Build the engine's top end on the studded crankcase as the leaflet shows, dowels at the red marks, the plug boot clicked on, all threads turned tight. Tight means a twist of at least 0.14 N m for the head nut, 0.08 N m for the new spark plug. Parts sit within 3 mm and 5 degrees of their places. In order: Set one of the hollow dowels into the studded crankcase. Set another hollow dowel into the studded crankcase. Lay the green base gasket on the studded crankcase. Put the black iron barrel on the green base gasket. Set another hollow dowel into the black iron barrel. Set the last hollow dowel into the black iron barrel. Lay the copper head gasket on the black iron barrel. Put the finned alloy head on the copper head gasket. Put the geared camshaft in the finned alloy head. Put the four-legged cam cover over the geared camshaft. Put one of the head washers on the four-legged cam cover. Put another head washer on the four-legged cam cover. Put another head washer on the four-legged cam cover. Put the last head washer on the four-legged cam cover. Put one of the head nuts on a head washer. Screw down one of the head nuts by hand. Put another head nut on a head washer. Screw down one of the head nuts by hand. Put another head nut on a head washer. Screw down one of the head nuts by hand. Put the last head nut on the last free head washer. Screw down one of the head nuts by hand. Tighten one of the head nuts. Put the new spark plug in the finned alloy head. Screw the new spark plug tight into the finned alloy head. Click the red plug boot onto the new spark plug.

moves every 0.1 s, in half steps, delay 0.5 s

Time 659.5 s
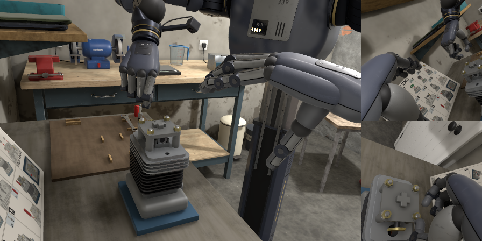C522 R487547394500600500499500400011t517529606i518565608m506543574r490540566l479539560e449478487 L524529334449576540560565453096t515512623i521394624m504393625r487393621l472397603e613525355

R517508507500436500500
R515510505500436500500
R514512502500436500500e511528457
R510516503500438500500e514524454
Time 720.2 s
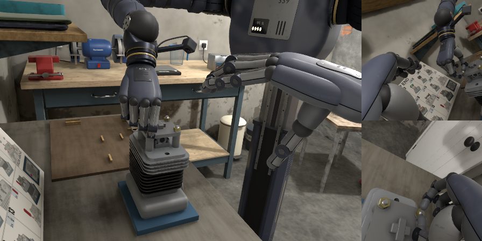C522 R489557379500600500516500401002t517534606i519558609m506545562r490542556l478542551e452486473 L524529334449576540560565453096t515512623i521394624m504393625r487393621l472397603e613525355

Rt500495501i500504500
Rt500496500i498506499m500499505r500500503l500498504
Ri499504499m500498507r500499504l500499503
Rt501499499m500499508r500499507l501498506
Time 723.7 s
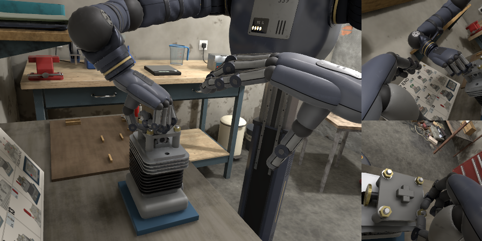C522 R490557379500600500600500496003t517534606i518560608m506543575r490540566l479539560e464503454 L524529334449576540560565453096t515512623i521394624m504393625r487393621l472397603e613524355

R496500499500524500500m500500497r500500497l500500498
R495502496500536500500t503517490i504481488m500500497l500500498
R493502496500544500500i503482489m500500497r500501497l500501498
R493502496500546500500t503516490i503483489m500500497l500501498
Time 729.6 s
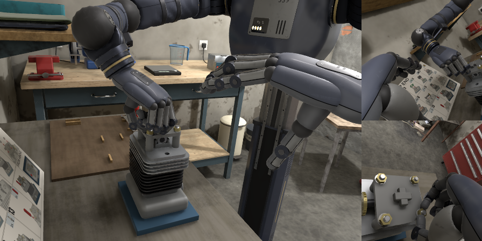C522 R490557379500600500598500478002t518535607i518560609m507543574r490540566l478539559e462505458 L524529333449576540560565453096t515512623i521394624m504393625r487393621l472397603e613524355

R496502499500522500500t502516490i504481488m500500497r500500497l500500498
R495502496500534500500t502516491i504482489m500500497r500501497l500501498
R493502496500542500500t503515491i504483489m500500497l500501498e480494531
R493502496500546500500m500500497r500501498l500501498
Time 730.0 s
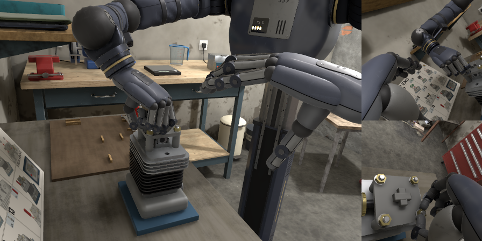C522 R490557379500600500598500478001t518535606i519559609m507543571r490540563l479540556e462505458 L524529334449576540560565453096t515512623i521394624m504393625r487393621l472397603e613524355

R491502495500540500500t504515492i504484490r500501498l500501498
R491502495498530499500t503514492m500501498
R493502496498518499500i503484490r499501499
R494502498500508500500m500501499r499501499
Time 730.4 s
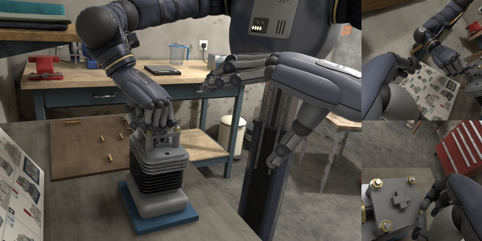C522 R490557379500600500593500463001t517535606i518559609m507543567r490540559l479540554e460505462 L524529334449576540560565453096t515512623i521394624m504393625r487393621l472397603e613524355

R494502498m500501499
Rt502513492i502485490r500501499
R496502501500502500500
hold
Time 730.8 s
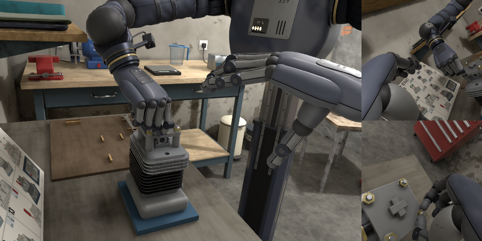C522 R490557378500600500580500440001t517535606i518559609m507543564r490542557l478542551e456504468 L524529334449576540560565453096t515512623i521394624m504393625r487393621l472397603e613525355

hold
hold
R494502500500508500500
R494502500500518500500
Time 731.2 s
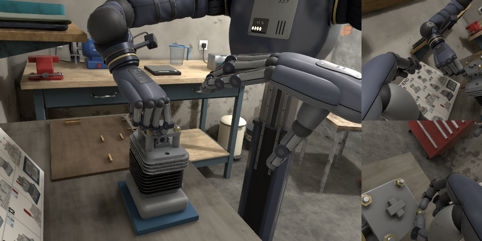C522 R490557378500600500578500437002t518535606i520558609m507545563r490542556l478542551e456504469 L524529334449576540560565453096t515512623i521394624m504393625r487393621l472397603e613525355

R494502500500530500500
R493502502500540500500
R493502502500546500500
R493502502500544500500e488478517
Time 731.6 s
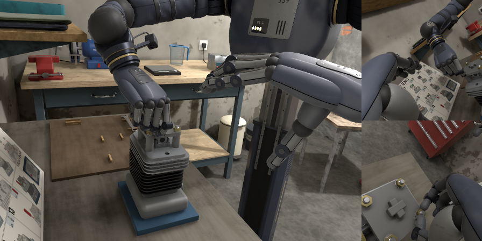C522 R490557378500600500577500437002t518534606i518558609m507545562r490543556l478542551e456504469 L524529334449576540560565453096t515512623i521394624m504393625r487393621l472397603e613525355

R495502503500534500500
R497502503500524500500
hold
R499500504500504500500
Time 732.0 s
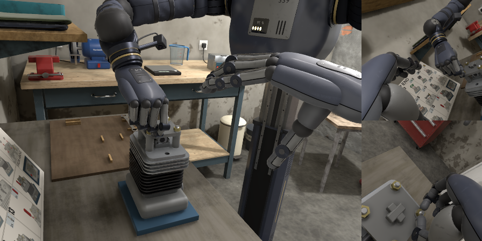C522 R490557378500600500563500423003t517534606i518558609m507545562r490543556l478542551e454503472 L524529334449576540560565453096t515512623i521394624m504393625r487393621l472397603e613525355

hold
hold
hold
Rt502511495i502488494
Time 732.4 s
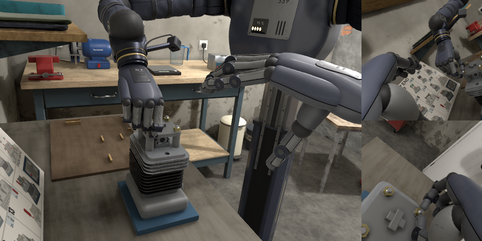C522 R489557378500600500542500409002t517535606i518558608m507545562r490543556l478542551e453500475 L524529333449576540560565453096t515512623i521394624m504393625r487393621l472397603e613525355

Rt501504498i501496498
Rt500499500i500501500
Rt500497500i500502500
Rt500495501i500503500
Rt500495500i500504499
R500500500i499506499m500499505r500498504l501498502
Rt500498500m500498507r500499504l501497503
Ri499502500m500499508r500498507l501498504
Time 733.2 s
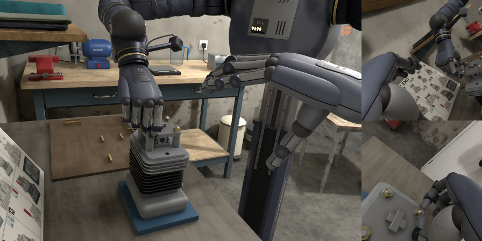C522 R489557378500600500540500408002t517535606i518559609m507545562r490543556l478542551e453500475 L524529333449576540560565453096t515512623i521394624m504393625r487393621l472397603e613525355

Rm500500506
Ri500499500m500500505r500500504l500501504
Rr500500502
Rr500500502l500500503
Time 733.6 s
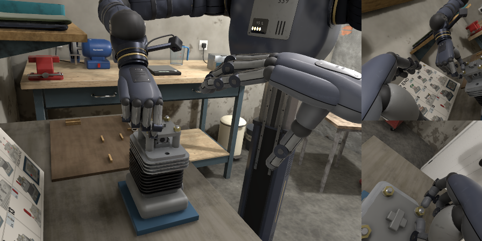C522 R489557379500600500540500408010t517529606i518564608m507545563r490542557l478541552e453500475 L523529334449576540560565453096t515512623i521394624m504393625r487393621l472397603e613525355

R500500500500496500500r500500502
R502500501502468501500
R501500503502440501500r500500501
R502500501500424500500
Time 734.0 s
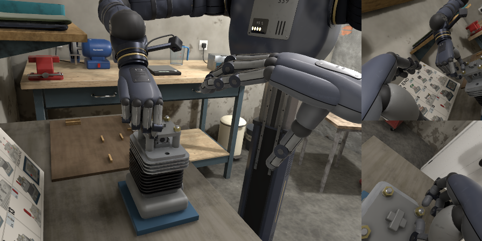C522 R489557379500600500540500408011t517529606i517566608m507543573r490540563l479539556e453500475 L524529334449576540560565453096t515512623i521394624m504393625r487393621l472397603e613525355

R504502499500412500500
R507500498499428497500t501505500i501495500
R505498497499464497500
Rt500504500i500495500
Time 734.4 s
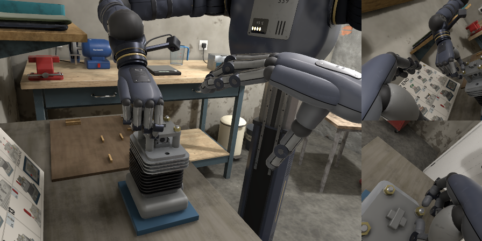C522 R489557379500600500544500410011t517529606i517566608m507543574r490540566l478539559e453500474 L524529334449576540560565453096t515512623i521394624m504393625r487393621l472397603e613525355

Ri501495500
Rt500501500i501495500
Rt500502500i500500499
Rt500503500
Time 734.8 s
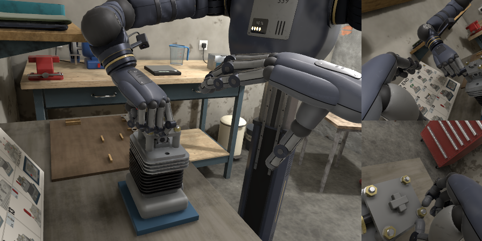C522 R490557379500600500588500453009t517529606i518565608m507543574r490540566l478539559e458504465 L523529333449576540560565453096t515512623i521394624m504393625r487393621l472397603e613525355

Rt500499500i500498499
R499500502t501506496i502490496m500500499r500500498l500500499
Rt501513492i503483491m500500497r500500497l501500497
Rt502518489i504480487
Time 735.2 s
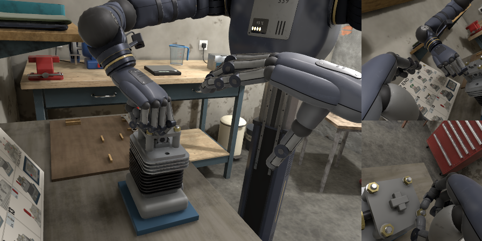C522 R490557378501600500590499457003t517534606i519559609m507543574r490540566l478539559e458505464 L524529334449576540560565453096t515512623i521394624m504393625r487393621l472397603e613525355

Rm500500497r500500497
R497502501500504500500t502519489i503480487m500500497r500500497l501501498
R497502501500512500500t502518489i504481487m500500497l501501498
R496502501500522500500t502517490i503481488m500500497r500500497l500500498
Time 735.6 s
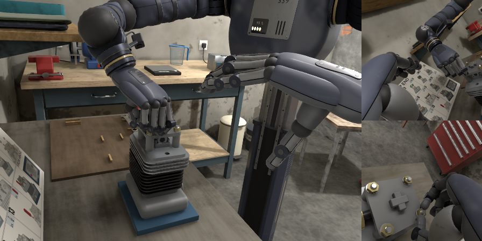C522 R490557378500600500590500456002t518534606i518560608m507543574r490540566l478539559e458504464 L524529334449576540560565453096t515512623i521394624m504393625r487393621l472397603e613525355

R494502498502534501500t503516490i504482488m500500497l500500498
R492502498500542500500t503515491i503483489m500500497r500501497l500500498e483484526
R492502498499546502500t503514492i503484490m500500497l500501498e485486529
R490502497500540500500r500501498e488490524
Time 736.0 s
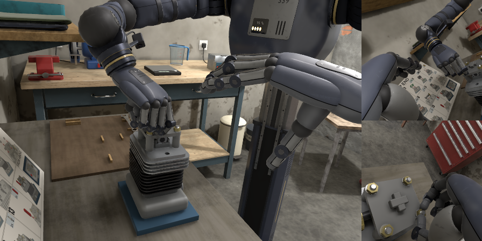C522 R490557378500600500590500455001t518535606i519559609m507543570r490540562l479540556e458504464 L524529334449576540560565453096t515512623i521394624m504393625r487393621l472397603e613525355

R490502497500530500500t505514492m500501498l500501499
R492502500500518500500i503485491r499501499l500501499
Rm500501499
R496502501500504500500t503514492m500501499
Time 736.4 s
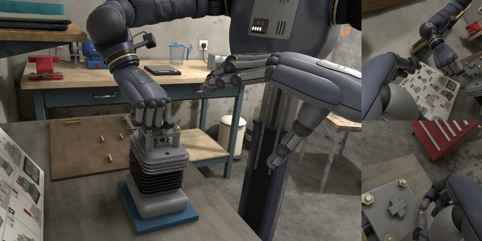C522 R490557379500600500577500437001t516535606i519559609m507543566r490540559l479540553e456503469 L524529334449576540560565453096t515512623i521394624m504393625r487393621l472397603e613525355

Rr500501499
hold
Rt501507496i500492496
Rt501500500i500499500r500499500
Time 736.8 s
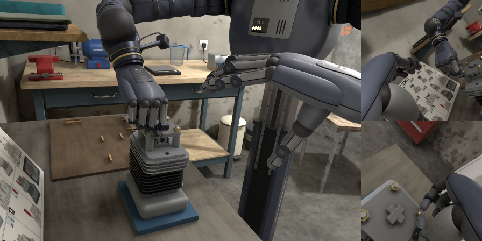C522 R490557378500600500562500421002t516534606i518558609m507544563r490541557l478541551e454501472 L524529333449576540560565453096t515512623i521394624m504393625r487393621l472397603e613524355

Rt500498500i500501500
Rt500497500i500503500
Rt500495502i500504500
R497502501t500495500i499507499m500499503r500499502l500499501
Rt500497500m500498507r500499504l501497503
Ri498503499m500499508r500499507l501498505
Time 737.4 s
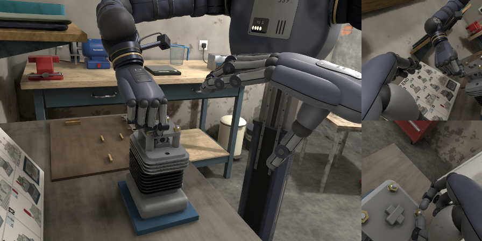C522 R490557378500600500561500420003t517534606i519558609m507545562r490543556l478542551e454501472 L524529334449576540560565453096t515512623i521394624m504393625r487393621l472397603e613524355

Ri499500500m500499507l500499503
Ri499499500m500500505r500500504l500500502
Rr500500502l500500502
Rr500500502
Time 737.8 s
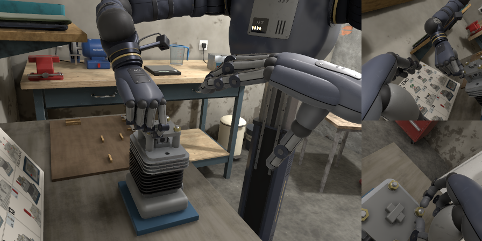C522 R489557378500600500560500420010t517529607i519564609m507545563r490541557l478541551e454501472 L523529334449576540560565453096t515512623i521394624m504393625r487393621l472397603e613524355

Rr500500502
Rl500500502
hold
R502490501500502500500
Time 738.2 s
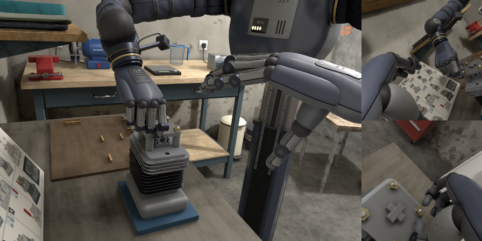C522 R489557378500600500560500420011t517528607i518566608m507543572r490540563l478539556e454501473 L524529334449576540560565453096t515512623i521394624m504393625r487393621l472397603e613524355

R502474501500504500500l501500501
R505464504500514500500
R512464508500528500500
R523474513500538500500
R536486518500544500500
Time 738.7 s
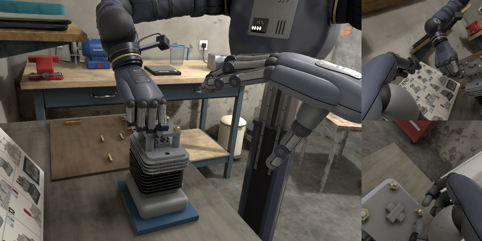C522 R489557378500600500560500420011t517528607i517566608m507543574r490540566l478539559e454501472 L524529334449576540560565453096t515512623i521394624m504393625r487393621l472397603e613524355

R544498520500548500500
R546504521500550500500e503492490
R539512516500546500500
R526524510500542500500
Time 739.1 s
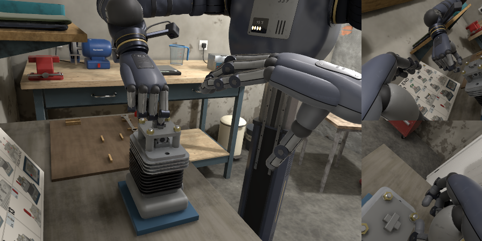C522 R491550379500600500548500412011t517528607i517566608m507543574r490540566l479539559e452497474 L523529333449576540560565453096t515512623i521394624m504393625r487393621l472397603e613524355

R515534507500530500500
R505534504500516500500
R501524503
R500512500
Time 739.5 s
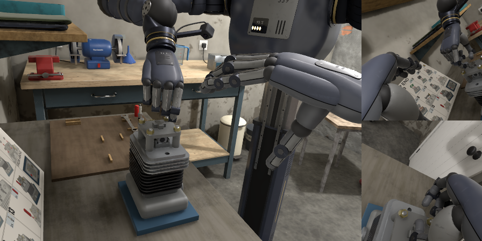C522 R500549384500600500514500401011t517528607i517566608m507543574r490540566l479539559e452494475 L524529334449576540560565453096t515512623i521394624m504393625r487393621l472397603e613524355

hold
hold
hold
Ri500499500
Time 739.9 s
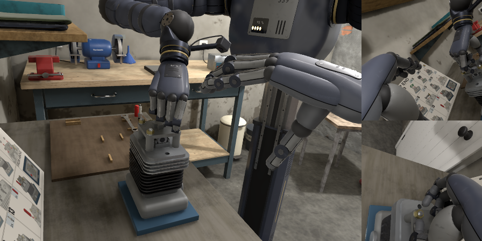C522 R503555385500600500496500400011t517528607i517566608m507543574r490540566l479539559e453499473 L524529334449576540560565453096t515512623i521394624m504393625r487393621l472397603e613524355

hold
R499498502
Rt500504500i500496500
Rt500505500i500495500
Ri500495500
Ri501495500
Rt500502500i500495500
Ri500499500
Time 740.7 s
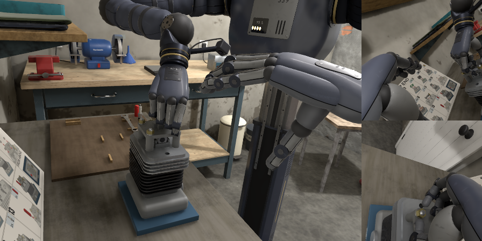C522 R503557385500600500496500400011t517528607i517565608m507543574r490540566l479539559e454500473 L523529334449576540560565453096t515512623i521394624m504393625r487393621l472397603e613524355

Rt500499499i500499499
Rt501506496i502492495m499500499r500500499l500500499
Rt502514492i503485491m500500497r500500497l500500497
Rt502518489i504481487
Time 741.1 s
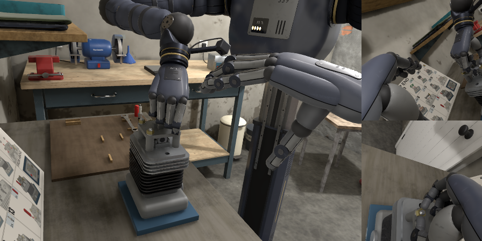C522 R503557385500600500496500400003t517533607i518559608m507543574r490540566l479539559e454500473 L524529334449576540560565453096t515512623i521394624m504393625r487393621l472397603e613524355

R499500502m500500497r500500497l501500497
R499500502500506500500t502518489i503480486m500500497r500500497l501501498
R497500501500516500500t502518490i504480487m500500497r500500497l501501498
R497500503500530500500t502517490i503481487m500500497r500500497l500500498
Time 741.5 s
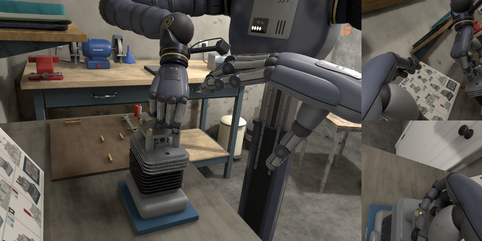C522 R503557385500600500496500400002t517534606i518559608m507543573r490540566l479539559e454500473 L524529334449576540560565453096t515512623i521394624m504393625r487393621l472397603e613524355

R494502505500540500500t502516491i503482488m500500497r500500497l500500498
R494502505500544500500t502515491i503483489m500500497l500500498e514510475
R496502505500544500500t502514492m500500497r500501498l500501498
R496502505500534500500t502513492i502484490m500501498r500501498
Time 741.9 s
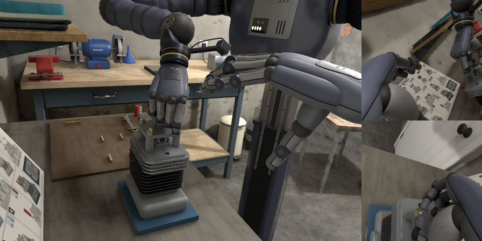C522 R503557385500600500494500400001t518535606i519558608m506543569r490540562l479539556e454500473 L524529333449576540560565453096t515512623i521394624m504393625r487393621l472397603e613524355

R497502503500522500500t502512493i502485491m500501498l500501499
R497502503502512501500m500501499r499501499l500501499
Rt502511493i502486491m500501499
Rt502511494r500501499
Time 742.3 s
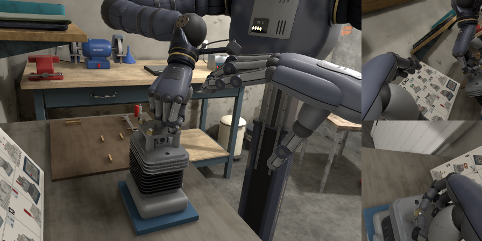C522 R503557385500600500464500407001t517535606i519558609m507543565r490540559l479540553e456503469 L524529333449576540560565453096t515512623i521394624m504393625r487393621l472397603e613524355

Rr500502499
R497502503500502500500i503487492
R497502503500508500500
R499502504500516500500
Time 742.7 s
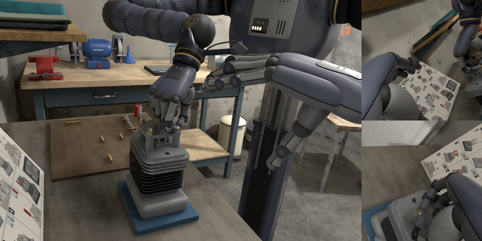C522 R503557385500600500451500413001t518535606i519558609m506545563r490541557l478541551e458504466 L524529333449576540560565453096t515512623i521394624m504393625r487393621l472397603e613524355

R499502504500528500500
R498502506500538500500e519510472
R500502506500544500500
R501502504500544500500
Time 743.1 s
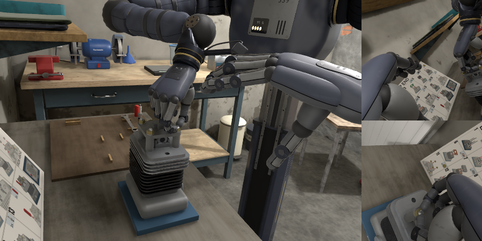C522 R502557385500600500450500414002t518534606i518558608m506545562r490543556l478542551e458504465 L524529333449576540560565453096t515512623i521394624m504393625r487393621l472397603e613524355

R501502503502534501500
R501502503502522501500
R501502503500512500500
hold
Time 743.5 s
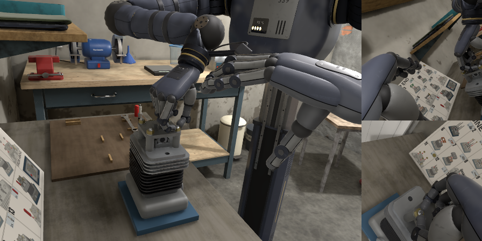C522 R502557385500600500435500424002t518534606i518558608m506545562r490543556l478542551e460506462 L524529333449576540560565453096t515512623i521394624m504393625r487393621l472397603e613524355

hold
Rt501509495i502490494
Rt501503498i501496498
Rt500499500i500501500
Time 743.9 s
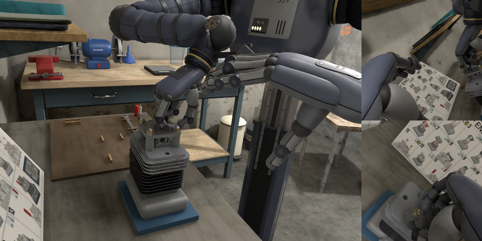C522 R502556386500600500418500443002t517534606i518558608m506545562r490543556l478542551e464509456 L524529334449576540560565453096t515512623i521394624m504393625r487393621l472397603e613524355

Rt500497500i500502500
R500502500t500495502i499504500
Rt500495501i499505500
Rt500497500i499506500m500499505r500498504l500499504
Rm500498507r500499504l500499503
Ri500502499m500499508r500498507l501498506
Rm500500506l500499503
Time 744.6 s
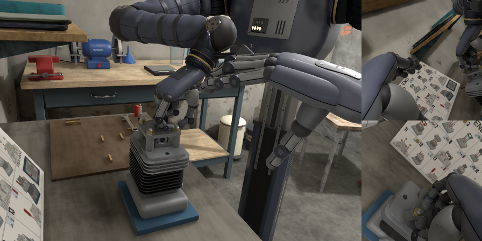C522 R502557386500600500417500445005t517532606i518559608m506545562r490543556l478542551e465509456 L523529334449576540560565453096t515512623i521394624m504393625r487393621l472397603e613524355

Rm500500504r500499505l500500503
Rm500500503r500500502l500500502
Rr500500502
hold
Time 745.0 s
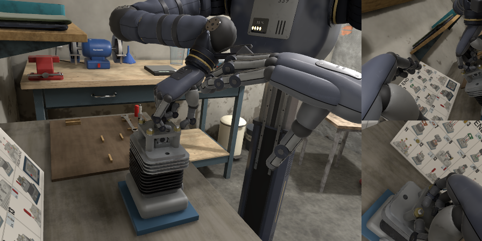C522 R502557386500600500417500445011t517528607i517566608m506543568r490542560l478541554e465509456 L524529334449576540560565453096t515512623i521394624m504393625r487393621l472397603e613524355

Rl501500501
R500500500500496500500t500501500
R501500498500472500500e482484517
R501500496500444500500
R501498498500432500500i500499500
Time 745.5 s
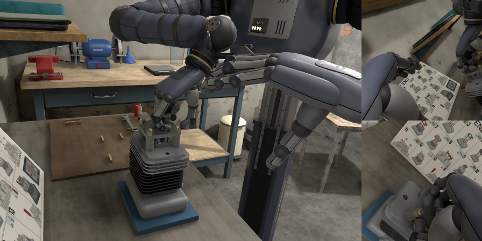C522 R502557386500600500417500445011t517528607i518566607m506543574r490540565l478540558e465509456 L524529334449576540560565453096t515512623i521394624m504393625r487393621l472397603e613524355

R501500498500436500500t500504500i500496500
R501500498498460499500i500495500
Rt500504500i500495500e493490510
R503500499501498498500i500495500
Ri500495500
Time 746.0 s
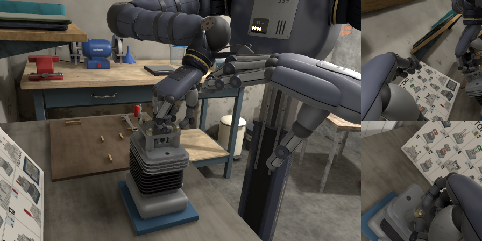C522 R503557385500600500426500433011t517529606i518566607m506543574r490540566l479540559e461506460 L524529333449576540560565453096t515512623i521394624m504393625r487393621l472397603e613525355

R500498500500500500500t500499499i500499499
Rt502507495i502493495m500500498r500500498l500500499
R499500502t502515491i503486490m500500497r500500497l500500497
Rt502517490i503484489m500500497
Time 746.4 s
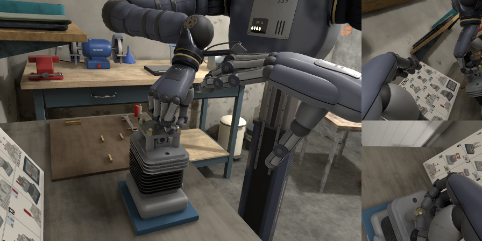C522 R503557385500600500455499411005t517533607i518561608m506543574r490540566l479540559e457504466 L523529334449576540560565453096t515512623i521394624m504393625r487393621l472397603e613525355

R500500500500508500500m500500497r500500497l501500498
R500500500500516500500t502519490i503481489m500500497r500500497l501501498
R499500502500528500500m500500497l501501498
R499502504500540500500t502519489i503481488m500500497r500500497l500500498
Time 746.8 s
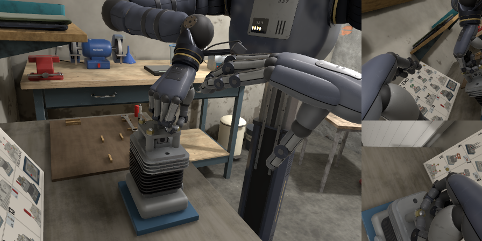C522 R503557385500600500455500411002t517534606i519558607m507543574r490540566l479540559e457503466 L523529334449576540560565453096t515512623i521394624m504393625r487393621l472397603e613524355

R498502506500544500500t503518489i504482488m500500497l500500498
R498502506502542501500t503516490i504483489m500500497r500501497l500500498
R498502506502534501500t503515491i503484490m500500497l500501498
R498502506500524500500i503485490m500501498
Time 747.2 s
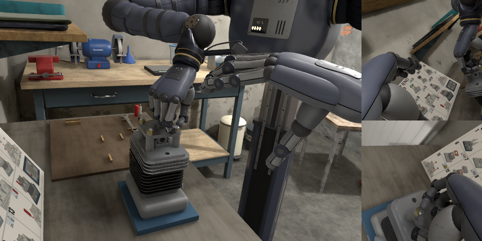C522 R503557385500600500450500413001t518535606i519558607m507544569r490540562l479540556e458504465 L524529334449576540560565453096t515512623i521394624m504393625r487393621l472397603e613524355

R499502504500512500500t503514492i503485491m500501498r499501498l500501499
Ri502486491e501496496
Rr500501499
hold
